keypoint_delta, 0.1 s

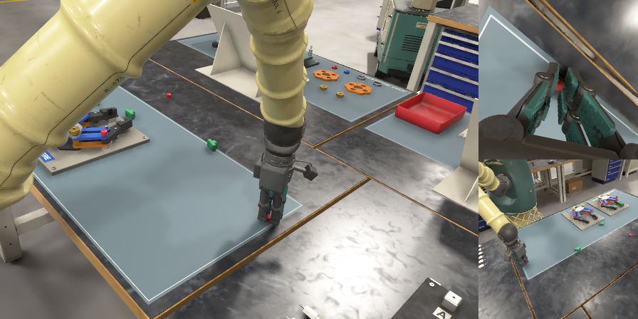R 129 626 756, 1 100 0, -38 0 -93, 11. Base. Camera 648, 5 54 84, 100 -9 0

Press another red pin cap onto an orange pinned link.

R501485500495499490504499510 B500500500
